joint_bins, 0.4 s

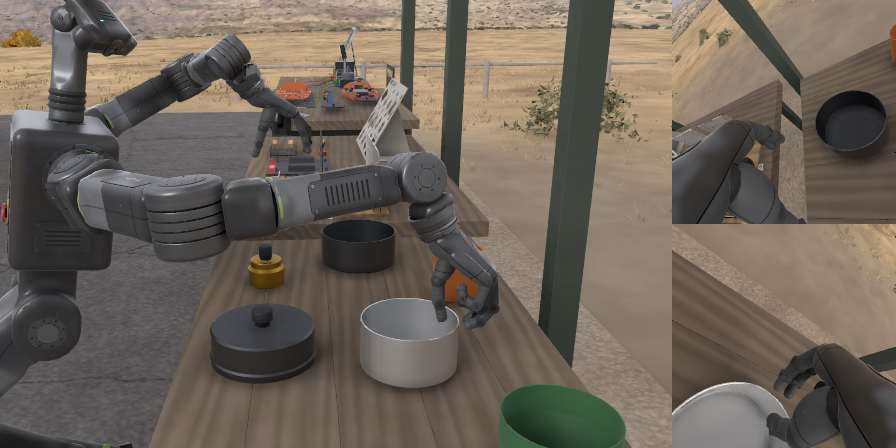R joints 124 76 -110 74 -98 71 -152, 517 -599 92, -16 9 -98, 85 -49 -18, 24, tips 15 28 124, 23 67 125, 6 66 125, -10 40 66, -21 39 59. L joints 122 18 -80 104 78 -98 84, 477 -7 238, 0 0 -100, -100 0 0, 96, tips 15 12 123, 23 -106 124, 6 -106 125, -10 -40 66, -21 -39 60. Torso joints 177. Camera -15 -1311 511, 41 86 -30, 90 -43 -1

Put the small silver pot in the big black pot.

123 129 127 129 128 122 129 64 128 128 128 128 128 128 128 128 128 128 128 128 128 128 128 128 128 128 128 128 128 128 255 128 128 128 128 128 128 128 128 128 128 128 128 128 128 128 128
